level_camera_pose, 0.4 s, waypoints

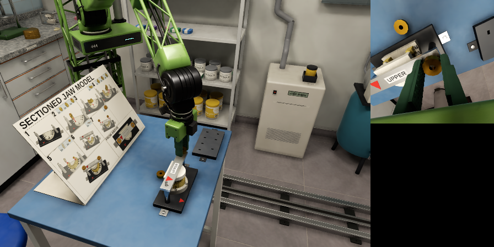R -13 563 645, 0 100 0, 50 0 86, 26. Base. Camera 1513, 0 57 82, 100 1 0
R497641411500600500550500586026 B500500500

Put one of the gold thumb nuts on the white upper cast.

R497641411500600500573500568036
